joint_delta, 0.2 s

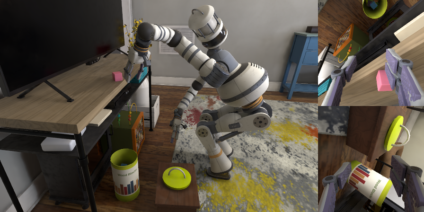R joints 76 18 85 64 -36 -28 -47, 336 92 242, -10 87 -48, -38 41 83, 70. L joints 165 -15 -94 97 81 -105 -115, 467 395 775, 39 -17 -90, 54 84 8, 52. Torso joints 145. Camera 39 1196 1046, 31 -85 -43, -94 -34 0

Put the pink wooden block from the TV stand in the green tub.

R500499500499500500500500 L527550499333497456578500
